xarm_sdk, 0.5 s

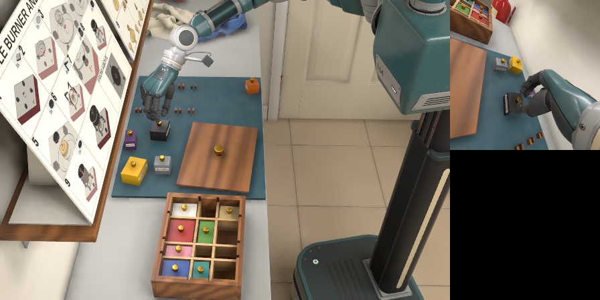R 619 -249 82, 14 14 -98, 70 68 20, 19, tips 15 30 125, 23 64 125, 7 64 126, -9 41 66, -21 39 59. Base. Camera 647 893 1043, -13 -70 -70, -98 19 0
arm.set_servo_cartesian([619.0, -248.8, 82.4, 168.4, -0.2, 134.2])
arm.set_gripper_position(172)
arm.move_thumb(14.8, 29.9, 124.5)
arm.move_index(23.4, 64.3, 125.3)
arm.move_middle(6.7, 64.3, 125.8)
arm.move_ring(-9.5, 40.6, 66.1)
arm.move_little(-21.3, 39.2, 59.2)
base.move(0.0, 0.0, 0.0)

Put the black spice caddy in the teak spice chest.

arm.set_servo_cartesian([619.7, -248.1, 61.1, 168.4, -0.3, 134.7])
arm.set_gripper_position(0)
arm.move_thumb(14.9, 37.1, 124.1)
arm.move_index(23.4, 54.2, 125.4)
arm.move_middle(6.7, 54.9, 125.5)
arm.move_ring(-9.5, 40.6, 66.3)
arm.move_little(-21.1, 39.2, 59.1)
